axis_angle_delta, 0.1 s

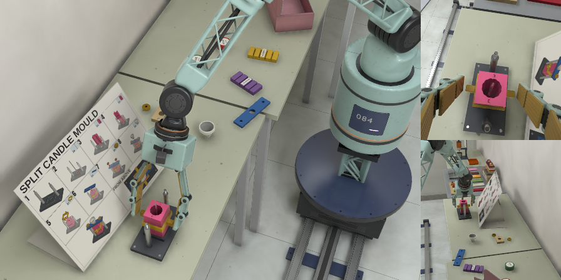R 877 -467 88, 50 0 -87, 0 -100 0, 112. Base. Camera 1635 -8 1419, -61 -24 -76, -37 93 0

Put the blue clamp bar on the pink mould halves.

position: 0.0 0.0 0.6
base: 0.0 0.0 0.0
